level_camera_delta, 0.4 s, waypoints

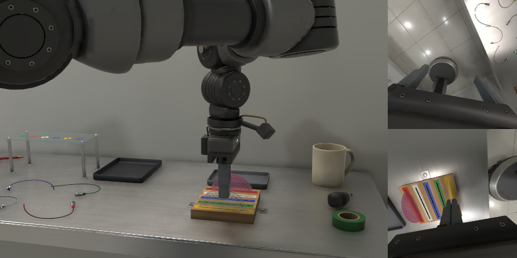R 58 300 829, -1 100 -1, -24 -1 -97, 0. L -576 45 678, 0 100 0, 86 0 52, 110. Camera 360, 0 20 98, 100 1 0

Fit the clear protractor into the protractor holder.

R500505500500500500501 L500500500
